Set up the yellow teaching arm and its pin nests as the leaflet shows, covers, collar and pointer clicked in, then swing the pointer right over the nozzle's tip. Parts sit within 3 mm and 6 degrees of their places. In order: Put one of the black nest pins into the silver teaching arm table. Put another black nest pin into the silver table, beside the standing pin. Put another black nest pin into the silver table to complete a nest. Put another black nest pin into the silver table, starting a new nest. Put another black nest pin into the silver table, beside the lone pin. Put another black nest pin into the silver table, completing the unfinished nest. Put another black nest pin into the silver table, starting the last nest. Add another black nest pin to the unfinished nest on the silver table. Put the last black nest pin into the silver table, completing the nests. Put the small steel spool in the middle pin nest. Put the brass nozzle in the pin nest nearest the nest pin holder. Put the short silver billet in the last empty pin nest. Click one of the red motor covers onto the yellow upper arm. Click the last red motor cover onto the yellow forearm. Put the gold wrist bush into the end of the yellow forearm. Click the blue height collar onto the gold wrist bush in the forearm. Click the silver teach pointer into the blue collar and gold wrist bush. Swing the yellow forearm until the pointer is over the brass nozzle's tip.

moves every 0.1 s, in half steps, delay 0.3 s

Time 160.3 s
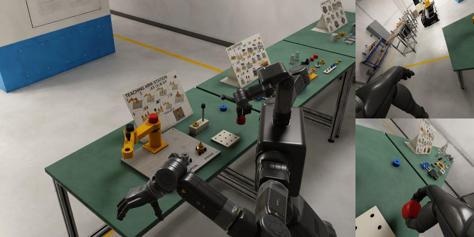C532 R576783690500600500537500593043t515515624i524572625m506573625r490541558l479540552e640707664 L461713448500600500597500476096t515512623i521394624m504394625r487393622l472396602e546698410

R393462452498468500500
R393462452498468500500
R393462454500468500500
R393462454500466500500
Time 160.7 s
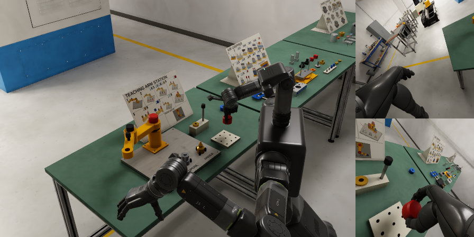C532 R555775681500600501521499598043t515515624i524572625m506573625r490542557l478541551e625712672 L461713448500600500597500476096t515512623i521394624m504394625r487393622l472396602e546699410

R393462454500466500500e406500513
R395462454500464500500
R393462454500464500500
R395464454500464500500
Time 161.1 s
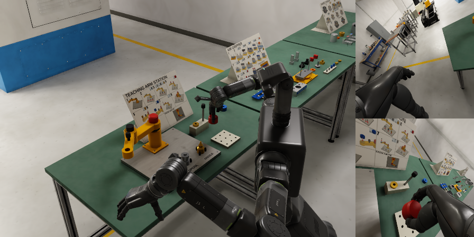C532 R534768671500600500498500600043t515515624i524572625m506573625r490542556l478542551e607715677 L461713448500600500597500476096t515512623i521394624m504394625r487393622l472396602e546699410

R393462454500464502500
R395460454500464502500
R395462454500466502500
R395462454500466502500
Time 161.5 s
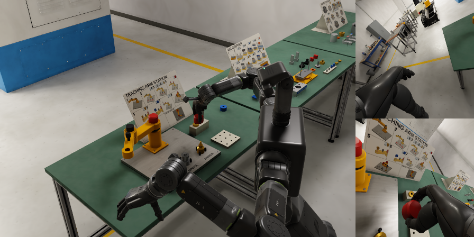C532 R513761662501600500474500597043t515515624i524572625m506573625r490542556l478542551e588714677 L461714448500600500597500475096t515512623i521394624m504394625r487393622l472396602e546699410

R395462454498466502500
R397460454500468500500
R395460454500470500500
R397462454500472502500
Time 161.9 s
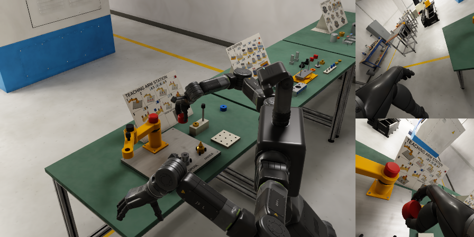C532 R492753653500600500452500588043t515515624i524572625m506573625r490542556l478542551e571713673 L461713448500600500597500476096t515512623i521394624m504394625r487393622l472396602e546699410

R397462454500472502500t501534491i499486496m499484495r500501499
R399462454500474502500
R397460456500476502500
R397462456500480502500
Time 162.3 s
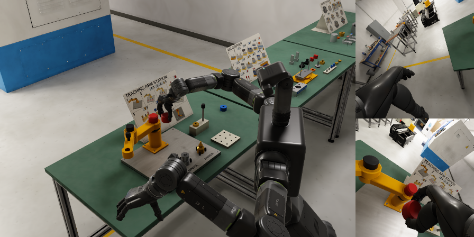C532 R471746644501600500434501576043t515515624i524572625m506573625r490542556l478542551e554710666 L460714448500600500597500476096t515512623i521394624m504394625r487393622l472396602e546699410

R397464456500482502500
R397470456500486502500
R405482459500488502500
R432504471500492504500
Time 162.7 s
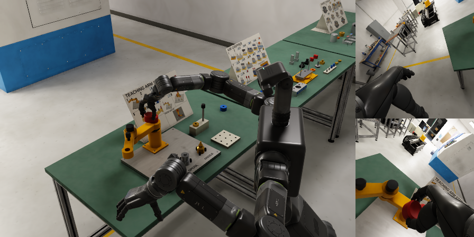C532 R451739634501600500423501564043t515515624i524572625m506574625r490543556l478542551e539706654 L460714448500600500597500476096t515512623i521394624m504394625r487393622l472396602e546699410

R462520485500496504500
R484522498
R494510500
R500502502
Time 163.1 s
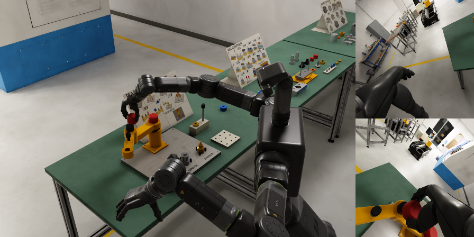C532 R432735625501600500417501556043t515515624i524572625m506574625r490543556l478542551e526703637 L460714448500600500597500476096t515512623i521394624m504394625r487393622l472396602e547699410

hold
hold
hold
hold
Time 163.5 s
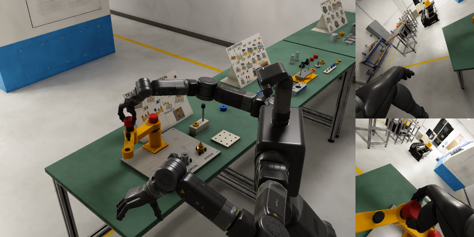C532 R429738625500600500417500556043t515515624i524572625m506574625r490543556l478542551e525704635 L460713448500600500597500475096t515512623i521394624m504394625r487393622l472396602e547698410

hold
hold
R506496504
R508496504
hold
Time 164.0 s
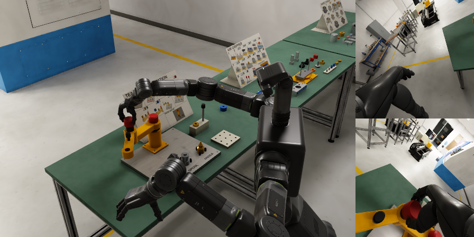C532 R429739625500600500417500556043t515515624i524572625m506574625r490543556l478542551e525704635 L460714448500600500597500476096t515512623i521394624m504394625r487393622l472396602e547699410

hold
hold
Rt503533491m500483494
R500502502
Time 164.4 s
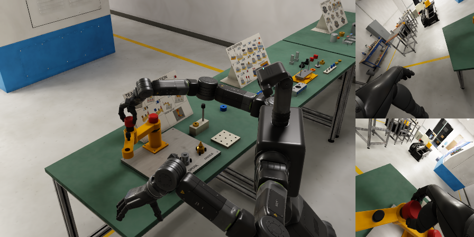C532 R430738625500600500417500556043t515515624i524572625m506574625r490543556l478542551e525704636 L460714448500600500597500475096t515512623i521394624m504394625r487393622l472396602e547699410

R500506502
R500510502
R502510502
R502508502
R502508502
R502510502
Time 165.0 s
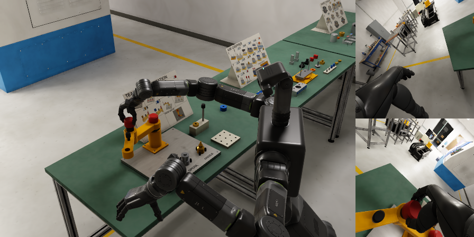C532 R429740625500600500417500556043t515515624i525572625m506574625r490543556l478542551e525705636 L460714448500600500597500475096t515512623i521394624m504394625r487393622l472396602e546699410

R504512502
R504510502
R502510502
R502510500
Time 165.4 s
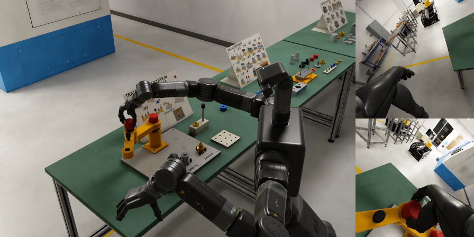C532 R429742625500600500417500556043t515515624i525572625m506574625r490543556l478542551e525706636 L460714448500600500597500475096t515512623i521394624m504394625r487393622l472396602e546699410

R502510500
R504510500
R504510502
R504510502
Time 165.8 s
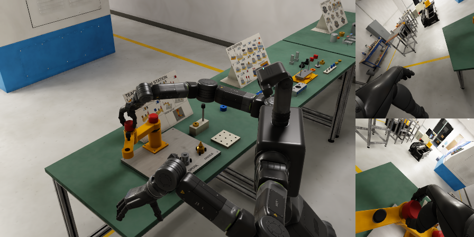C532 R429745625500600500417500556043t515515624i525572625m506574625r490543556l478542551e525707636 L460714448500600500597500475096t515512623i521394624m504394625r487393622l472396602e547699410

R502512502
hold
hold
hold
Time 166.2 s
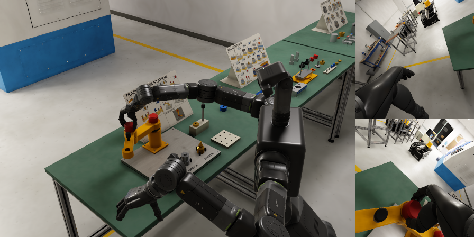C532 R429746625499600500417500556043t515515624i525572625m506574625r490543556l478542551e525708637 L460714448500600500597500475096t515512623i521394624m504394625r487393622l472396602e546699410

Rt502526495i498488498m500486496
R502508502t501510499i499495499m500494499
Rt500499500i500501500m500501500
Rt500499500i500501500m500501500
Rt500499500i500502500m500502500
R502502502t500499500i500502500m500502500
R504490502t500496500i500505500m500505500r500499501l500500501
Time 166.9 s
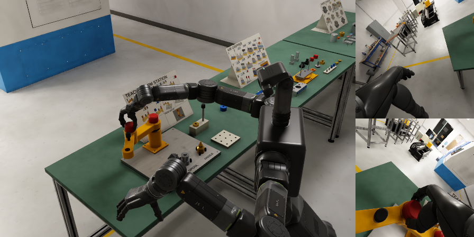C532 R429747625499600500417499556045t515514624i524573625m506575625r490543556l478542551e525709637 L460714448500600500597500475096t515512623i521394624m504394625r487393622l472396602e546698410

R504478502t500493500i500510500m500509500r500498504l501498503
R504464502t500495500r500499503l501497504
R504454502t500498500i499505500r500498506l500499504
R506432502500502500500t500501500m500501500r500500504l500500503
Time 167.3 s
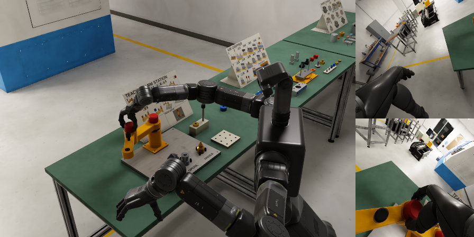C532 R429748625500600500417500556051t515511624i525576625m506578625r490543556l478542551e525709637 L460714448500600500597500475096t515512623i521394624m504394625r487393622l472396602e546698410

R514416506500504500500r500500504l500500503
R532418513500510500500r500500502
R552440521500514500500r500500502l500500502
R576476531500520500500r500500502
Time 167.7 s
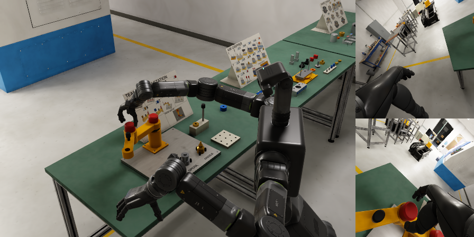C532 R430739625500600500417500556063t515507624i524585625m506585625r490541562l478540556e525705636 L460714448500600500597500475096t515512623i521394624m504394625r487393622l472396602e547699410

R593510539500524500500
R599540542500528498500r500499501l501499501
R599554542498530498500
R595562545498534498500
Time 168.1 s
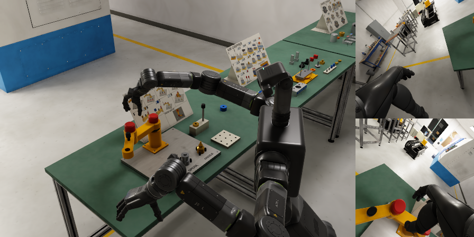C532 R438727628499600500423499564062t515508624i524585625m506585625r490541565l478540559e530699642 L460714448500600500597500475096t515512623i521394624m504394625r487393622l472396602e547698410

R593562549500536498500
R591564551500538498500
R589564555500540498500
R587566561500542498500
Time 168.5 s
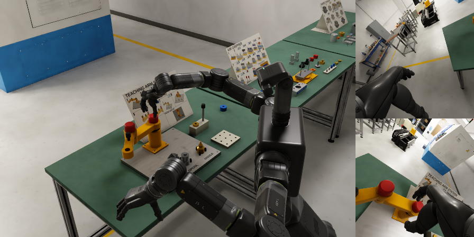C532 R457736637499600500437499578062t515508624i524585625m506585625r490540566l479539560e541704656 L460714448500600500597500475096t515512623i521394624m504394625r487393622l472396602e546698410

R583564565500540498500
R581566569498540500500
R575564569498540500500
R573562573500540500500
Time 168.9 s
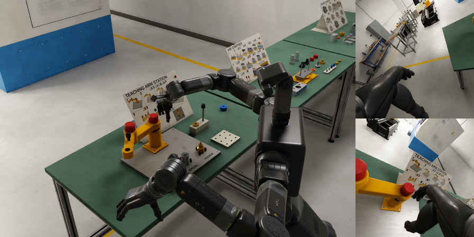C532 R474749647499600500460499592062t515508624i524585625m506585625r490540566l479539560e552709665 L460714448500600500597500476096t515512623i521394624m504394625r487393622l472396602e546699410

R569562577500538498500
R567562581500536498500
R563564583500534498500
R559560583500530500500
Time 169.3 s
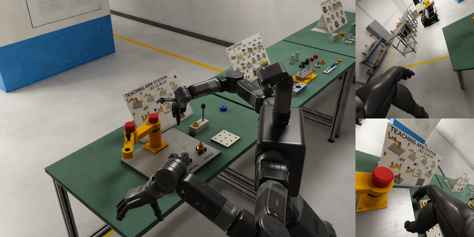C532 R489761660499600500486500599062t515508624i524585625m506585625r490540566l479539560e564715671 L461713448500600500597500475096t515512623i521394624m504394625r487393622l472396602e546699410

R555560585500526500500
R553558587500522500500
R551558583500518500500
R543546569502512500500
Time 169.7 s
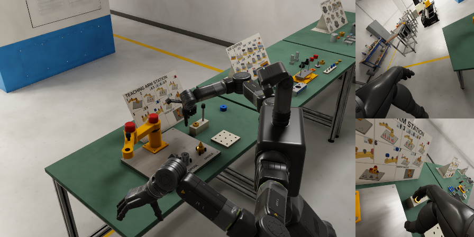C532 R502774676500600500510500600062t515508624i524585625m506585625r490540566l479539560e575719675 L461713448500600500597500475096t515512623i521394624m504394625r487393622l472396602e546699410

R531534552502508500500
R516518530
R508508514
hold
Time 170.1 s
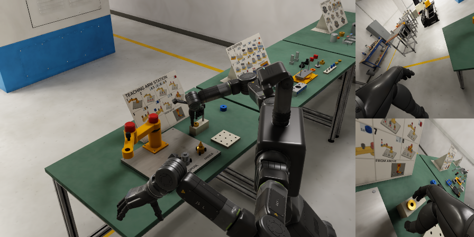C532 R512785692500600500522500597062t515508624i524585625m506585625r490540566l479539560e583721676 L461713448500600500597500475096t515512623i521394624m504394625r487393622l472396602e546699410

hold
R500500500
hold
hold
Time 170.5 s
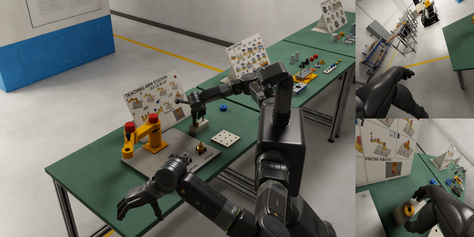C532 R515788696500600500524500597062t515508624i524585625m506585625r490540566l479539560e585721676 L461713448500600500597500475096t515512623i521394624m504394625r487393622l472396602e546699410

hold
hold
R496500498
hold
hold
R500498500
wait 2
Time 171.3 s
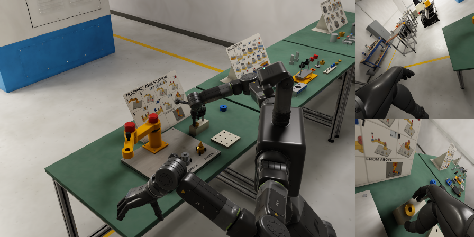C532 R514788696500600500524500597062t515508624i524585625m506585625r490540566l479539560e585721676 L461713448500600500597500475096t515512623i521394624m504394625r487393622l472396602e546699410

R500504500t500505500i500495500m500495500
R500508500
R502514500t500505500i500495500m500495500
R502518502t500504500i500495500m500495500
R500518502t500504500i500495500m500495500
R500512500t500504500i500495500m500495500
R500506500t500504500i500495500m500495500
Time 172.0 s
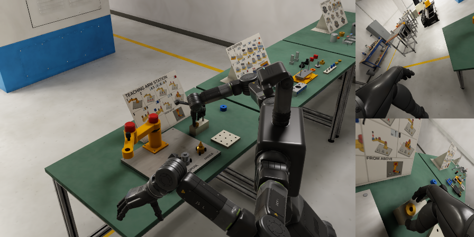C532 R514790696500600500524500597053t515512624i524580625m506581625r490540566l479539560e585722676 L461713448500600500597500475096t515512623i521394624m504394625r487393622l472396602e546699410

R500502500t500504500i500495500m500495500
Rt500504500i500495500m500495500
Rt500504500i500495500m500495500
Rt500504500i500495500m500495500
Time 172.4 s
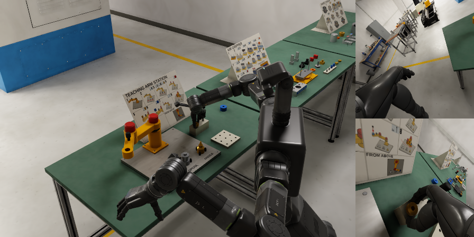C532 R514792696500600500524500597042t515517624i524574625m506574625r490540566l479539560e584723676 L461713448500600500597500475096t515512623i521394624m504394625r487393622l472396602e546699410

Rt499504500i500501500m500494500
Rt499501500i500501500m500500499
Rt500508499i499495499m500496498r500500499l500500499
Rt501516496i499490498m500492496r500500497l500500498
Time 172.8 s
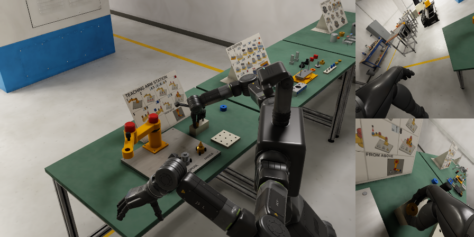C532 R514793696500600500524500597032t516522624i524568626m506568626r490540566l479539560e584723676 L461713448500600500597500475096t515512623i521394624m504394625r487393622l472396602e546699410

Rt501518495i499490497m500490496l501500497
Rt501518495i499490497m500489496r500500497
R500496498t501514496i499492498m499491497r500500497l501501497
R500488498t501514497r500500497
R500478498r500500497l500500498
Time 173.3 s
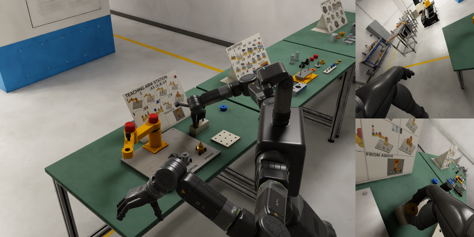C532 R514793696500600500524500597029t515524624i524567625m507568625r490540563l479539557e584723676 L461713448500600500597500475096t515512623i521394624m504394625r487393622l472396602e546699410

R500464500t502517496i499491498m500490497r500500497l500500498
R500452496t501516496l500500498
R494438482500492500500t502518496i499490498m500490497r500501498l500501498
R487430460498482500500t501515496i499492498m500491497
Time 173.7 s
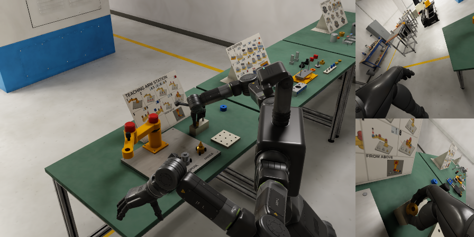C532 R514791696500600500524500597029t515524624i524567625m506568625r490540560l479539554e584722676 L461713449500600500597500475096t515512623i521394624m504394625r487393622l472396602e546699410

R479434434498476500500t501517496i499491498r499501499l500501499
R471444412500472500500t502520495m500490497r499501499l500501499
R464456399500470500500t502522494i498490497m499489496e470486496
R460462395500468500500r500501499l500501499
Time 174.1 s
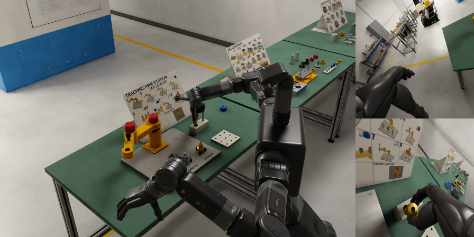C532 R513779691500600500516500599029t515523624i524567625m506567625r491541558l479540552e586720677 L461713449500600500597500476096t515512623i521394624m504394625r487393622l472396602e546699410

R458466399500468498500r500501499
R454466399500464498500m500489496r500502499
R450464403498462500500
R446464403498462500500
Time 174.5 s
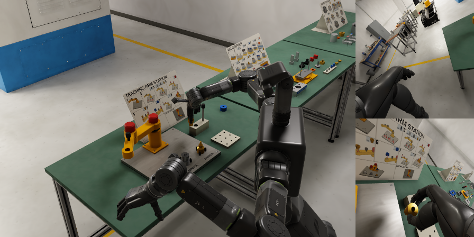C532 R505770671499600500496500600028t515524624i523566625m506567625r490542556l478542551e581717676 L461713448500600500597500476096t515512623i521394624m504394625r487393622l472396602e546699410

R443466407500462500500
R439464407500460500500
R437464409498460500500
R437464409498458500500
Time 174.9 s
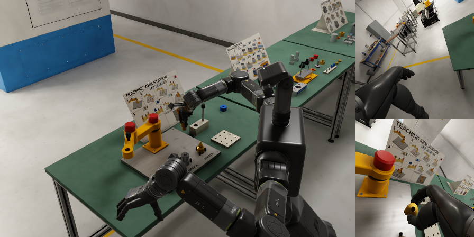C532 R495764652500600500471500596028t515524624i523566625m506567625r490543556l478542551e570716673 L461713448500600500597500475096t515512623i521394624m504394625r487393622l472396602e546699410

R435464409500458502500
R435464413500458502500
R433464415500460500500
R431462417498460500500
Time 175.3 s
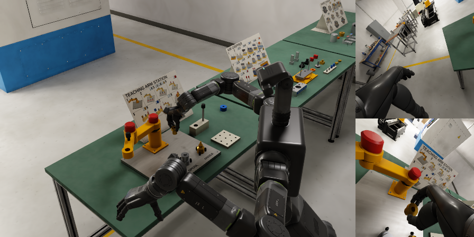C532 R483757634501600500445500584028t515524624i523566625m506567625r490543556l478542551e556714667 L460714448500600500597500475096t515512623i521394624m504394625r487393622l472396602e546699410

R427462417498460502500
R427464421498460502500
R423464423500462502500
R419464425500464502500
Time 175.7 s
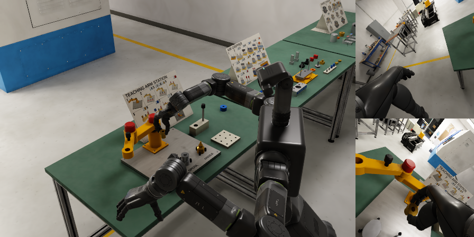C532 R469750616501600500424501565028t515524624i523566625m506567625r490543556l478542551e543711658 L460714448500600500597500476096t515512623i521394624m504394625r487393622l472396602e546699410

R417464429500466502500
R413464433498466502500
R411468437498468502500
R415472441498470502500
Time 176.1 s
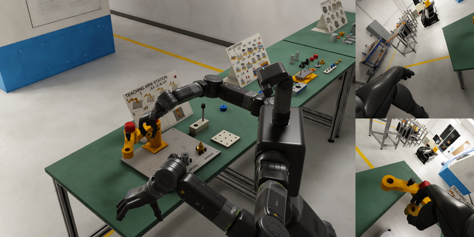C532 R453744601501600500410500544028t515524624i523566625m506567625r490543556l478542551e533708647 L460714448500600500597500475096t515512623i521394624m504394625r487393622l472396602e546698410

R431484453500474502500
R454494471500480502500
R476502486500488502500
R492500496500494502500
